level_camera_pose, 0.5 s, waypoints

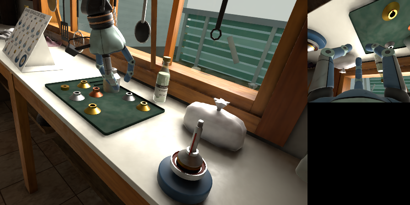R -76 189 529, 29 94 15, 0 -16 99, 39, tips 0 -27 147, 24 13 147, -24 13 147. Base. Camera 351, 7 41 91, 99 -16 0
R481547382529594515500484599039t500500500i500500500m500500500 B500500500

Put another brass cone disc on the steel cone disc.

R458570402500600500521500598039
